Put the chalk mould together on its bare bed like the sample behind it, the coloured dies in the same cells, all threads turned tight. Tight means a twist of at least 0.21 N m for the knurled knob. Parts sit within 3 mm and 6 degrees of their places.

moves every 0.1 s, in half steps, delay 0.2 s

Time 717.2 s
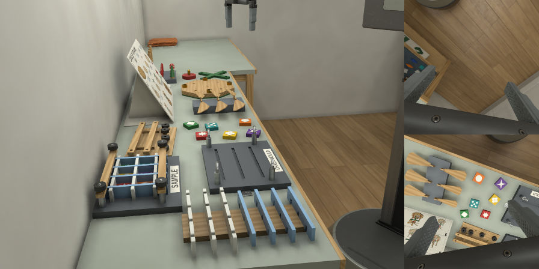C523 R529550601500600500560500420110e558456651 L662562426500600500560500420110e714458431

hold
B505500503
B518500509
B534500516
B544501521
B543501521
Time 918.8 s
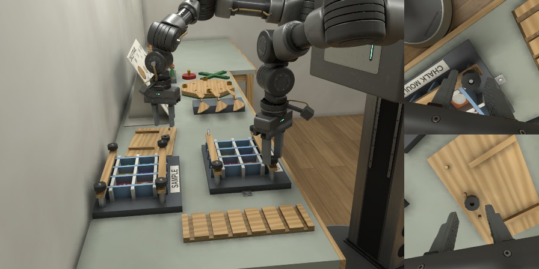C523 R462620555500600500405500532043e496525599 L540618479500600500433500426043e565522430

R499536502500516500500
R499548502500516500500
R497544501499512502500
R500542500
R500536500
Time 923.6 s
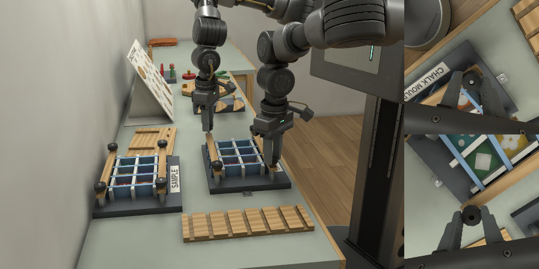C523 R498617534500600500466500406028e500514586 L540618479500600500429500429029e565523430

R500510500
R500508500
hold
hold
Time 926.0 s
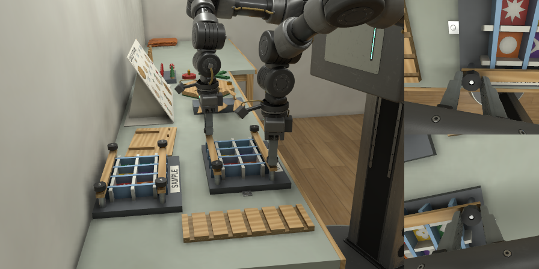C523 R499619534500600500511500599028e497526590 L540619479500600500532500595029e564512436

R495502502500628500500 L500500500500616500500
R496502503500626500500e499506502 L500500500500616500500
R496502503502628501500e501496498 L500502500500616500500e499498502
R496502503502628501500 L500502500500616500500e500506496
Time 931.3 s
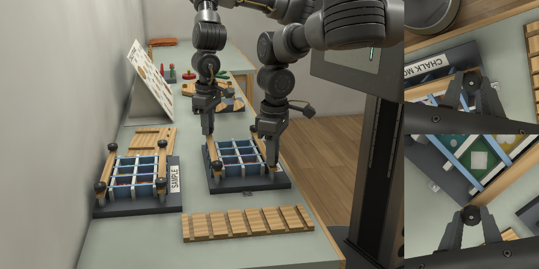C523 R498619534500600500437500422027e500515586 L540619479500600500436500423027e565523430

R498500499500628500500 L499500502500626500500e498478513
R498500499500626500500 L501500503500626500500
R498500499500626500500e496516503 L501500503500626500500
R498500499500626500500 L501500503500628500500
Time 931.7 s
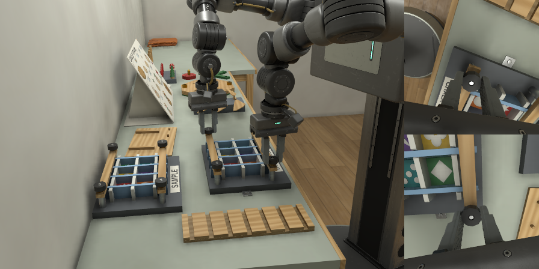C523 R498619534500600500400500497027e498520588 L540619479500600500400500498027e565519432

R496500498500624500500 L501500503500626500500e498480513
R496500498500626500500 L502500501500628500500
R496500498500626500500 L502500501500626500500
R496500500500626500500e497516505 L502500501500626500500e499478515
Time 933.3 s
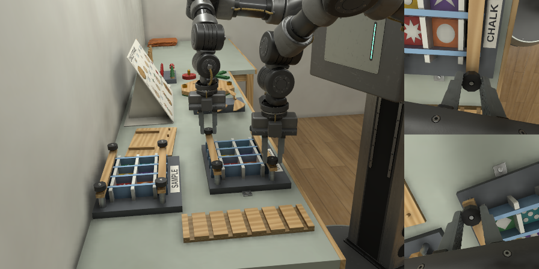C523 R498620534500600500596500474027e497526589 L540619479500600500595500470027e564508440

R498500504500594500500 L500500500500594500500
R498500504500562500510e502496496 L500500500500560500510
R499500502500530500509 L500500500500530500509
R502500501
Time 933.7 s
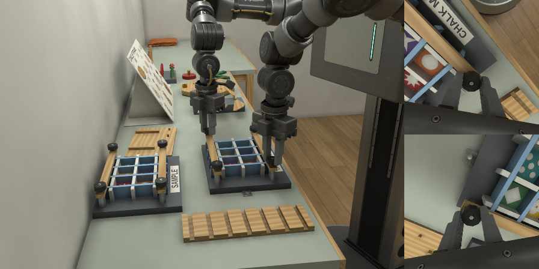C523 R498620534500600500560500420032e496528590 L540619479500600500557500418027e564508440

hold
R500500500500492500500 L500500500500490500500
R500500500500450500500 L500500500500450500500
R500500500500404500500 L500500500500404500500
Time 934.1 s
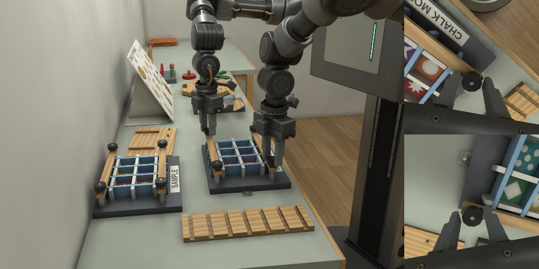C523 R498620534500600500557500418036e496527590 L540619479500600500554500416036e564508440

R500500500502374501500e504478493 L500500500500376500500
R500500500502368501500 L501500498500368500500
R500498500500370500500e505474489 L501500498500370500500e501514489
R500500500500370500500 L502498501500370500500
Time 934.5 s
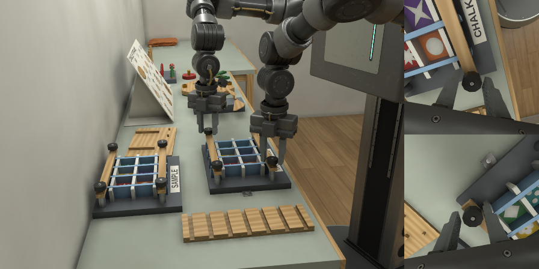C523 R498620534500600500598500479036e497524589 L540619479500600500597500475036e564511437

R500500500500370500500 L501500503500370500500
R500500500500370500500e506478492 L500500500500370500500
R500498500500368500500 L498500499500368500500
R501498498500368500500 L500500500500368500500e500516491
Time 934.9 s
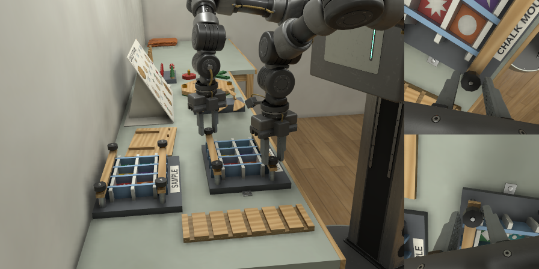C523 R498620534500600500578500563036e498520587 L540619479500600500580500560036e564515435

R503500499500370500500 L502500501500370500500
R500500500500370500500 L502500501500372500500
R499500502500370500500e503494499 L500500500500372500500e500516491
R500500500500370500500 L501500498500370500500
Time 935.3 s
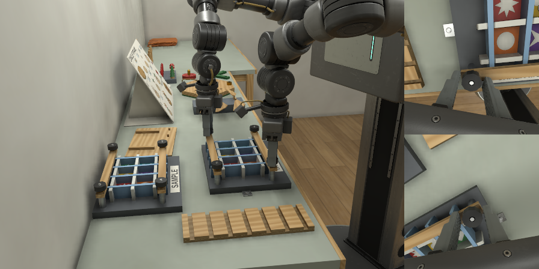C523 R498620534500600500498500600036e499516585 L540619479500600500503500600036e564519433

R502500501500370500500e500500500 L500500500500368500500
R500498500500370500500e498502504 L502500501500370500500
R500498500500370500500 L500498500500372500500
R500500500500368500500e499502502 L500500500500370500500
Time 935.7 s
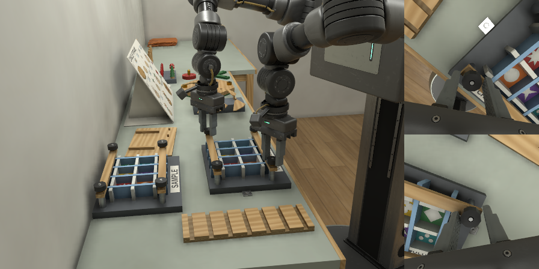C523 R498620534500600500421500562036e499516585 L540619479500600500424500565036e565522431

R500500500500370500500 L500500500500370500500
R500500500500370500500e500498500 L500500500500370500500e501508498
R500500500500370500500e499502502 L500500500501370498500e500490504
R500500500500370500500 L500500500500370500500
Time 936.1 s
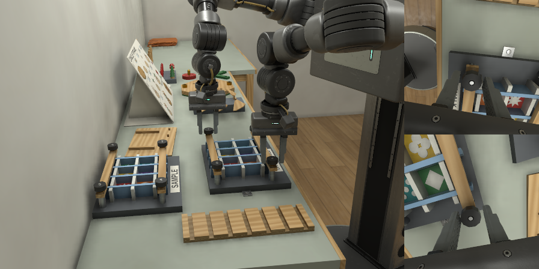C523 R498620534500600500403500476036e500515585 L540619479500600500402500481036e565526430

R500500500500372500500e499502502 L502500501500370500500e501506498
R500500500500376500500 L502500501500376500500
R501500498500402500500 L500500500500404500500
R500498500500436500481 L500500500500438500481
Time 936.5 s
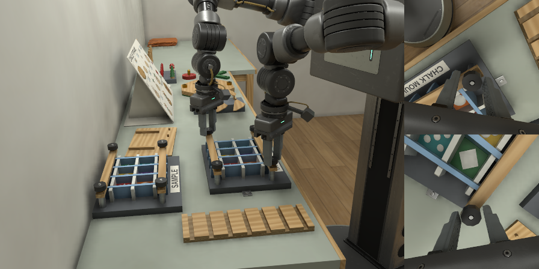C523 R498620534500600500456500410036e499516585 L540619479500600500452500412036e565526430

R502498501500470500500 L500500500500470500500
hold
R500500500
hold
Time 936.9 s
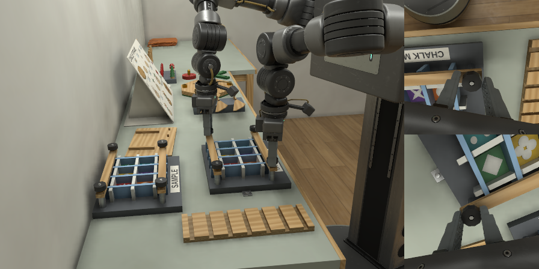C523 R498620534500600500484500401027e500514585 L540619479500600500479500402028e565527429

hold
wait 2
R500500500500546500500 L500500500500546500500
R500500500500592500500 L500500500500592500500e500484504
R500500500500620500500 L500500500500618500500
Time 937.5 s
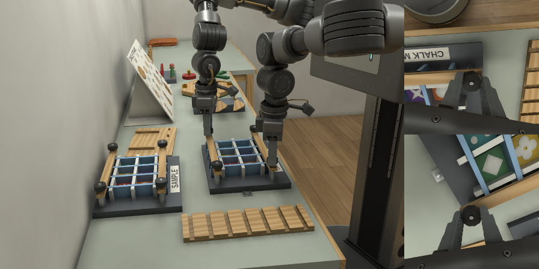C523 R498620534500600500476500403027e500515585 L540619479500600500470500405027e565527429

R500500500500620500500 L500500500500618500500
R500500500500622500500 L500500500500620500500e499482506
R498500499500622500500 L500500500500622500500
R498500499498620499500 L502500501500620500500
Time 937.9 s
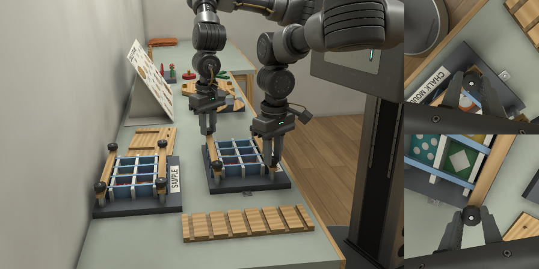C523 R498620534500600500412500453027e498519587 L540619479500600500410500457027e565524430

R498500499500620500500 L502500501500620500500e499480511
R498500499500622500500 L502500501500620500500
R496500498499622502500 L502500501500620500500
R496500498499622502500e496514507 L502500501500620500500
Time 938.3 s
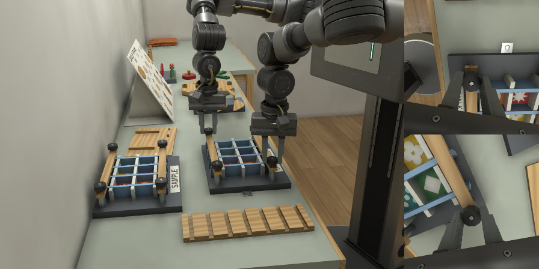C523 R499620534500600500405500533027e497524589 L540619479500600500407500536027e564520432

R496500498499622502500 L502500501500622500500
R496500500499620502500e498510504 L502500501500620500500e498480513
R496500500499620502500e501496498 L502500501500620500500
R496500500499622502500 L502500501500620500500
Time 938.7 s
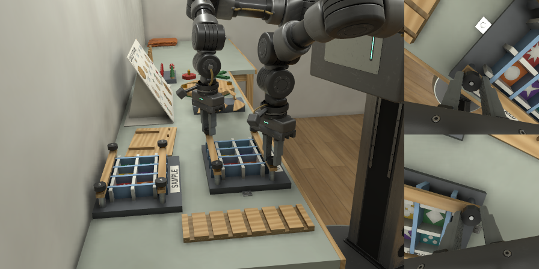C523 R499620534500600500460500592027e497527590 L540619479500600500463500593027e564517434

R496500500499620502500 L502500501500620500500
R495500502500622500500e502496496 L502500501500622500500
R495500502500622500500 L502500501500620500500
R495500502502622501500e500498500 L502500501500622500500e499478515
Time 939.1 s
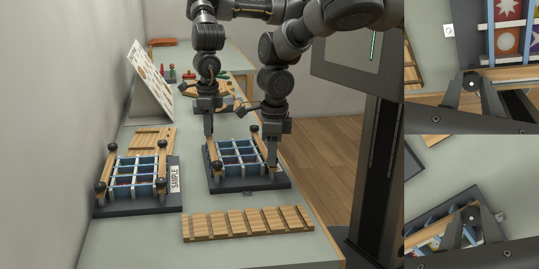C523 R499620534500600500540500591027e497527590 L540619479500600500544500590027e564514436

R495500502502622501500e501494498 L502500501500620500500
R496500503502620501500e501492498 L502500501500620500500
R496500503502622501500 L502500501500620500500
R496500503502620501500e500500500 L500500500500620500500e500492504
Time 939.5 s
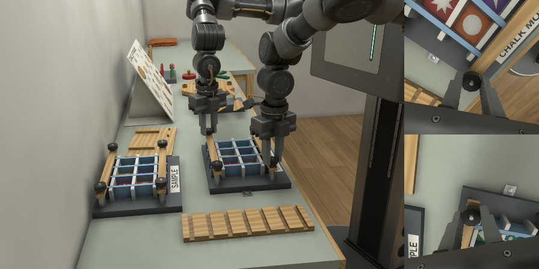C523 R499620534500600500595500531027e497526589 L540619479500600500596500529027e564510439

R498500504502622501500e501492498 L500500500500622500500e500504496
R498500504500622500500 L500500500500620500500
R498500504500616500500e499510502 L500500500500614500500
R498500504500590500500 L500500500500590500500
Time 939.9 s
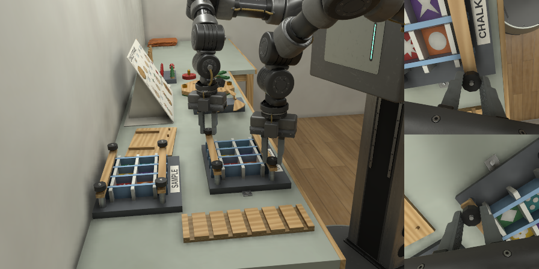C523 R498620534500600500587500451027e497527590 L540619479500600500586500449027e564509439

R499500502500560500510 L500500500500560500510
R499500502501530498509 L500500500500530500509
hold
hold
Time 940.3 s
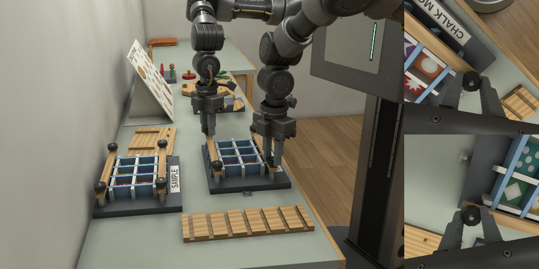C523 R498620534500600500555500417036e496528590 L540619479500600500554500416027e564508441

R502500501500492500500 L500500500500492500500
R502500501500462500500 L500498500500452500500
R502500501500426500500 L500498500500408500500
R500500500500406500500e504482493 L500500500500382500500e501512489
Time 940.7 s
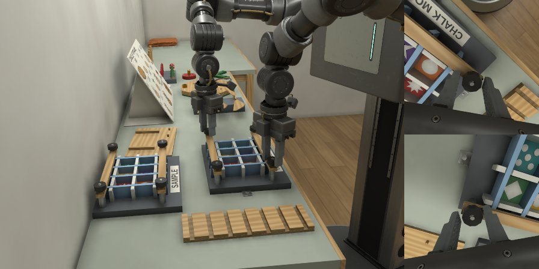C523 R498620534501600500562500422036e496528590 L540619479500600500562500422036e564508440

R500498500499400502500 L501502498500376500500
R500498500499400502500 L500500500500376500500
R500500500500400500500 L502498501500376500500
R499500497500400500500e504480491 L500500500500378500500
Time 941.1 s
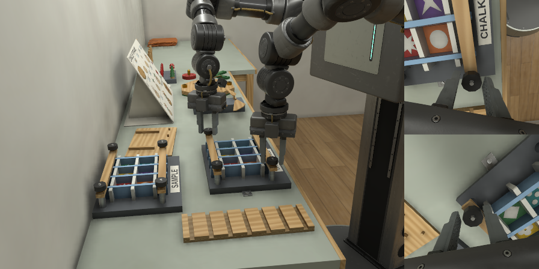C523 R498620534500600500597500477036e497525590 L540619479500600500600500493036e564511437

R500500500500400500500 L500502500500376500500
R502500501500400500500 L500500500500376500500e499514493
R500500500500402500500 L502498501500378500500
R500500500500400500500 L502498501500376500500
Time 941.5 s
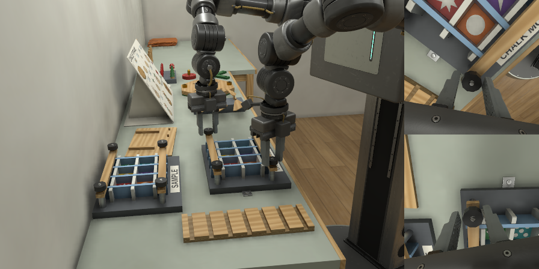C523 R498620534500600500590500543036e498522588 L540619479500600500572500570036e564515435

R500500500500400500500 L500500500498376499500
R501498498500400500500e506480492 L500500500500376500500e498516495
R500498500499400502500 L500500500500376500500
R500498500499400502500 L501500498500376500500
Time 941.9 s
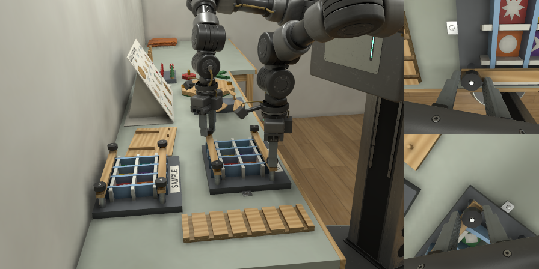C523 R498620534500600500542500591036e498519587 L540619479500600500495500600036e564518433

R502500501500402500500e506482492 L500500500500376500500
R500500500500402500500 L500500500500376500500
R500500500500404500500e500500500 L499500502500382500500e499512497
R500500500500422500500 L502500501500410500500
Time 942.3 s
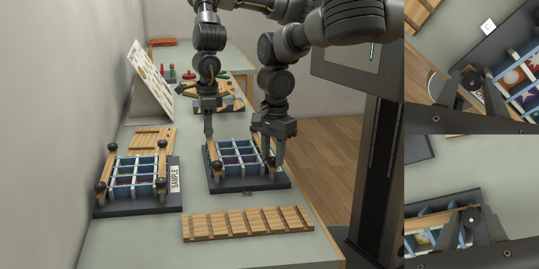C523 R498620534500600500475500597036e500515585 L540619479500600500421500561036e565522431

R500500500500446500481 L500500500498440499481
R500500500500472500500 L500500500500470500500
hold
hold
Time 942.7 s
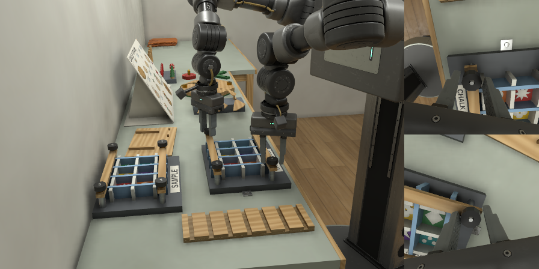C523 R498620534500600500438500579027e499516585 L540619479500600500402500519032e564524430

hold
hold
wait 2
R499500502500540500500 L500500500498544499500
R499500502500580500500 L500500500498590499500
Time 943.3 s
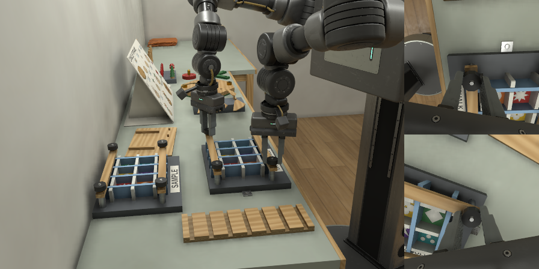C523 R498620534500600500438500578027e499516585 L540619479500600500402500518027e565524430

R499500502500602500500 L500500500500614500500e500480509
R499500502500602500500 L500500500500616500500
R499500502500602500500 L500500500500616500500
R499500502500602500500e496514503 L500500500500616500500
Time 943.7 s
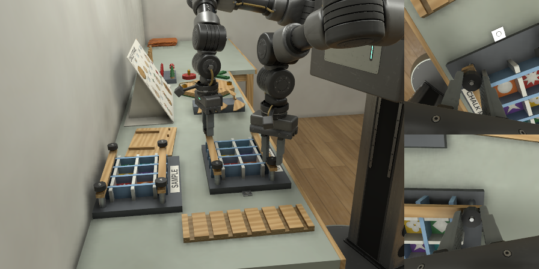C523 R498620534500600500485500599027e498519587 L540619479500600500428500569027e565521431

R499500502500602500500 L500500500500616500500
R500500500500602500500 L500500500500616500500
R500500500500602500500 L500500500500616500500e499482511
R500500500500602500500 L500500500499616502500
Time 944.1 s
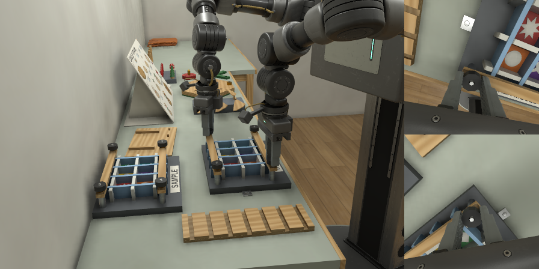C523 R498620534500600500552500585027e497523588 L540619479500600500499500600027e564518433

R498500499500602500500e497512505 L500500500499616502500
R498500499500602500500 L500500500500616500500
R498500499500602500500 L500500500500616500500e499480515
R498500499500598500500 L500500500500612500500
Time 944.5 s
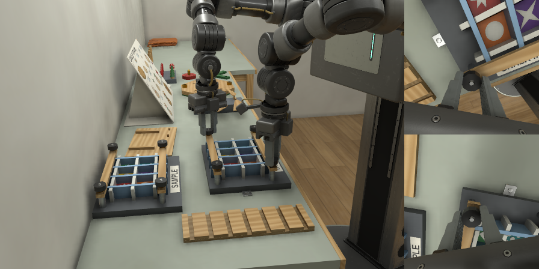C523 R498620534500600500595500531027e497526589 L540619479500600500571500570027e564515435

R498500499500588500500e498504504 L500500500500596500500
R498500499500570500500e502486496 L502500501500572500500
R498500499500542500500 L502500501500542500500
R498500499500518500500 L502500501500520500500
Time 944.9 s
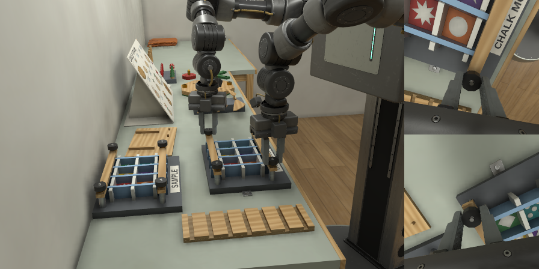C523 R499620534500600501595500470027e497526589 L540620479500600500600500509027e564512437

hold
hold
R500500500500500500500 L502500501500502500500
hold
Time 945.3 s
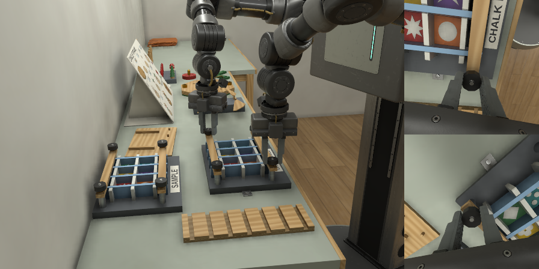C523 R499620534500600501591500459027e497526589 L540620479500600500600500496027e564511437

hold
hold
R500500500500500500513 L502500501500502500513
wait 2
L499500502500500500500
